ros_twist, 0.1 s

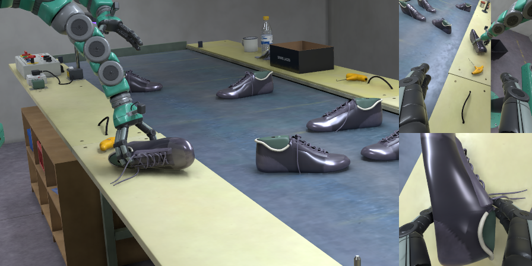R 612 -204 41, 28 -29 -91, -73 -69 0, 99, tips 0 -59 145, 12 54 147, -12 60 147. L 567 290 296, 26 -78 -56, -88 -43 19, 126, tips 0 75 145, 12 -74 147, -12 -74 147. Camera 610 -1995 571, 9 96 -26, 99 -11 -6

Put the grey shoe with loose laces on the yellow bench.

right_twist: {linear: {x: -0.017, y: 0.015, z: 0.081}, angular: {x: 0.00, y: 0.00, z: 0.00}}
right_gripper: {position: 0.125}
right_thumb: {thumb_x: 0.000, thumb_y: -0.025, thumb_z: 0.001}
right_index: {index_x: 0.000, index_y: 0.024, index_z: 0.001}
right_middle: {middle_x: 0.000, middle_y: 0.000, middle_z: 0.000}
left_twist: {linear: {x: 0.000, y: 0.000, z: 0.000}, angular: {x: 0.00, y: 0.00, z: 0.00}}
left_gripper: {position: 0.126}
left_thumb: {thumb_x: 0.000, thumb_y: 0.000, thumb_z: 0.000}
left_index: {index_x: 0.000, index_y: 0.000, index_z: 0.000}
left_middle: {middle_x: 0.000, middle_y: 0.000, middle_z: 0.000}
